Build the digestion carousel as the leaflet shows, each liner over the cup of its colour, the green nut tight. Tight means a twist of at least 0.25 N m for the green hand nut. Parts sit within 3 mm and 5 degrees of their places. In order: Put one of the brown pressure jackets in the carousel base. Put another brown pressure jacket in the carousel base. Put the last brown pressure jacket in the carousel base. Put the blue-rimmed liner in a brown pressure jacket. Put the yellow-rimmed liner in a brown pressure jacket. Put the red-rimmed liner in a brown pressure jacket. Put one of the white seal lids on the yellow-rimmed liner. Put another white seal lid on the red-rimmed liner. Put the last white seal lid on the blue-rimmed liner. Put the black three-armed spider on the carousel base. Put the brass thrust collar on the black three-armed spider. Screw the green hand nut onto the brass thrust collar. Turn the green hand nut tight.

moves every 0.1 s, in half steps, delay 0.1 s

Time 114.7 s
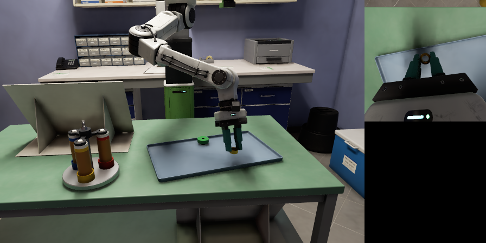C521 R539601444509593465403500476026e463516496

R402452489500512500500
R402454489500512500500
R402454489500512500500
R401454492501514502500
R401456492501514502500
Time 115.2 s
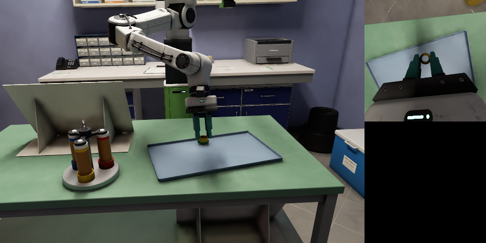C521 R510587441505593464401500488026e441505507

R400456490500512500500
R400456490500512500500
R400456490500512500500
R400460490500512500500
R400460490500514500500
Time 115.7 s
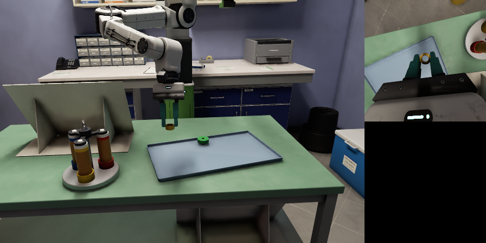C521 R486576439501593464400500498026e430500517

R400460490500514500500
R398462492500512500500
R396462491500512500500
R397464490500512500500
R397468490500514500500
